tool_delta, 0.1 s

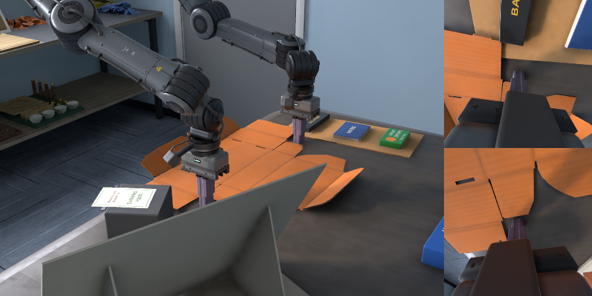R -51 619 1052, -1 100 0, 79 0 -61, 0. L 195 619 1372, 0 100 1, 80 0 -60, 0. Base. Camera 631, -1 42 91, 100 3 0

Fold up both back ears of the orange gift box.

R510500503500501500500 L491499503500500500500 B500500500
